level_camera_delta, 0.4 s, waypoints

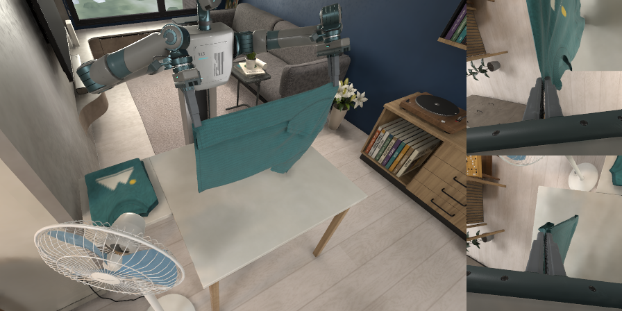R -105 482 647, 22 89 -40, -43 46 78, 4. L 445 480 947, 23 89 -40, -43 46 78, 4. Base. Camera 968, 2 70 72, 100 -3 0

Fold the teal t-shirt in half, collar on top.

R477549541507501504496 L477550542507500504498 B500500500
